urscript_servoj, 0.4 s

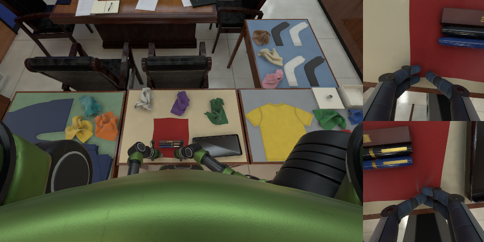R joints -47 -18 82 39 -42 113, 226 -1 794, 0 -4 -100, 0 -100 4, 0, tips 0 -2 139, 12 5 143, -12 5 142. L joints 6 -27 88 40 -71 67, 225 175 796, 0 4 -100, 0 -100 -4, 9, tips 0 12 143, 12 -14 146, -12 -14 145. Torso joints 829. Base. Head 0 69. Camera 86 0 1808, 36 0 -93, 0 -100 0
servoj([-0.8233, -0.3076, 1.4316, 0.6798, -0.7300, 1.9635]) # right
rq_move(255) # right
set_thumb([0.000, -0.002, 0.139]) # right
set_index([0.012, 0.005, 0.143]) # right
set_middle([-0.012, 0.005, 0.142]) # right
servoj([0.1126, -0.4721, 1.5401, 0.7006, -1.2400, 1.1643]) # left
rq_move(237) # left
set_thumb([0.000, 0.012, 0.143]) # left
set_index([0.012, -0.014, 0.146]) # left
set_middle([-0.012, -0.014, 0.145]) # left
set_torso([0.829])
set_base([0.000, 0.000, 0.0000])
set_head([0.0002, 1.1983])

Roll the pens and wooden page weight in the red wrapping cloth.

servoj([-0.8389, -0.2980, 1.4232, 0.6733, -0.7217, 1.9814]) # right
set_thumb([0.000, 0.005, 0.137]) # right
set_index([0.012, -0.003, 0.140]) # right
set_middle([-0.012, -0.002, 0.140]) # right
servoj([0.0791, -0.4704, 1.5346, 0.7099, -1.2186, 1.1854]) # left
rq_move(255) # left
set_thumb([0.000, -0.002, 0.138]) # left
set_index([0.012, 0.001, 0.141]) # left
set_middle([-0.012, 0.000, 0.141]) # left
